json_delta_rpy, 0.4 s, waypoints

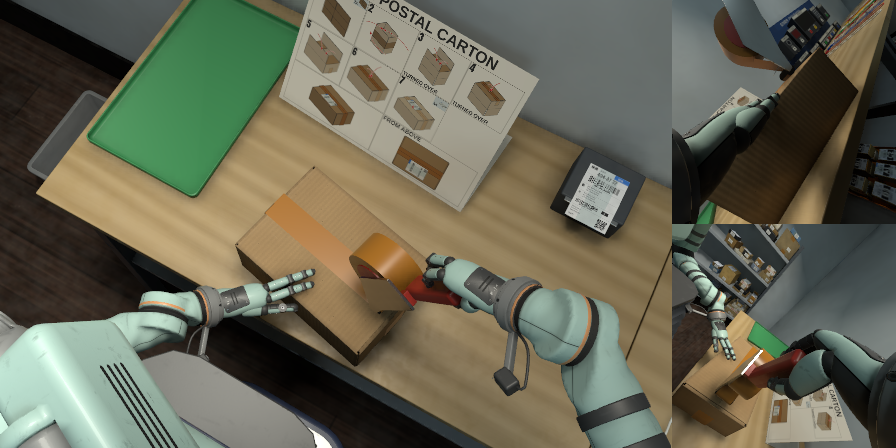R 377 -180 360, 3 26 -96, 23 94 26, 17, tips 13 25 104, 17 54 105, 3 55 105. L 310 53 63, 35 -27 -90, -72 54 -44, 27, tips 47 -87 63, 22 -122 79, 4 -131 83. Base. Camera 93 -176 1245, 31 17 -94, 50 -87 1

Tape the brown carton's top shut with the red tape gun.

{"right": {"position": {"x": -9.2, "y": -34.1, "z": -5.0}, "rotation": {"roll": 9.4, "pitch": -2.0, "yaw": 0.2}, "grip": 0.02, "thumb": {"thumb_x": 1.7, "thumb_y": 21.9, "thumb_z": -8.2}, "index": {"index_x": -0.5, "index_y": -17.8, "index_z": -7.1}, "middle": {"middle_x": 1.0, "middle_y": -12.7, "middle_z": -5.8}}, "left": {"position": {"x": 0.2, "y": 1.0, "z": -6.7}, "rotation": {"roll": 1.5, "pitch": 1.4, "yaw": 0.3}, "grip": 0.14, "thumb": {"thumb_x": -0.3, "thumb_y": -0.2, "thumb_z": 0.2}, "index": {"index_x": 1.0, "index_y": 11.4, "index_z": 11.4}, "middle": {"middle_x": 1.0, "middle_y": 13.5, "middle_z": 13.5}}, "base": {"forward": 0.1, "left": 0.1, "turn_left": 0.0}}
